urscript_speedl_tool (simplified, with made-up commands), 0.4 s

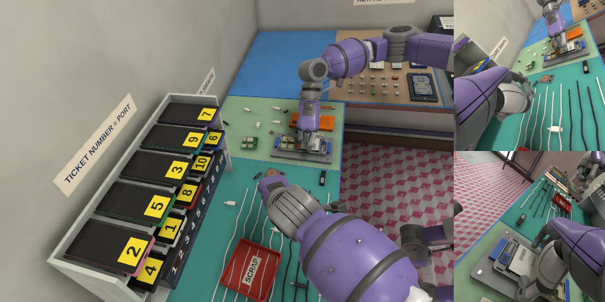R 169 682 664, 0 100 0, -30 0 -95, 37, tips 15 12 113, 15 83 114, 6 43 74, -10 40 66. L 33 588 371, -3 99 12, 21 12 -97, 0, tips 33 -78 94, 29 -110 122, 5 -40 64, -10 -37 59. Base. Camera 719, -11 71 69, 99 15 0

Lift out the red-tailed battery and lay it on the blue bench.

right: speedl(in_tool([0.000, -0.001, 0.032, 0.00, 0.00, 0.00]), a=5)
right: rq_move(157)
right: set_thumb([0.000, 0.000, 0.000])
right: set_index([0.000, 0.000, 0.000])
right: set_middle([0.000, 0.000, 0.000])
right: set_ring([0.000, 0.000, 0.000])
left: speedl(in_tool([0.000, 0.000, 0.000, 0.00, 0.00, 0.00]), a=5)
left: rq_move(255)
left: set_thumb([0.000, 0.000, 0.000])
left: set_index([0.000, 0.000, 0.000])
left: set_middle([0.000, 0.000, 0.000])
left: set_ring([0.000, 0.000, 0.000])
set_base([0.000, 0.000, 0.000])
